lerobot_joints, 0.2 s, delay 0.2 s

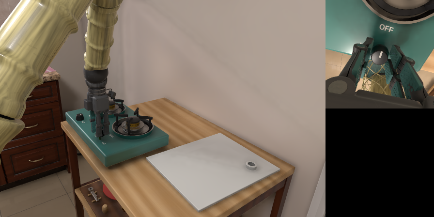R joints 140 4 35 115 -41 -40 78, 609 33 107, 0 -1 -100, -30 -96 1, 33. Torso joints 648. Camera 19 -689 602, 74 53 -40, 60 -80 3
{"j1.pos": 139.6, "j2.pos": 3.9, "j3.pos": 35.3, "j4.pos": 115.2, "j5.pos": -41.4, "j6.pos": -39.9, "j7.pos": 77.9, "grip.pos": 29, "t1.pos": 647.6}

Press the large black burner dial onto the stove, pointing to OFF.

{"j1.pos": 139.7, "j2.pos": 3.6, "j3.pos": 35.3, "j4.pos": 115.6, "j5.pos": -41.4, "j6.pos": -39.4, "j7.pos": 78.3, "grip.pos": 16, "t1.pos": 647.6}
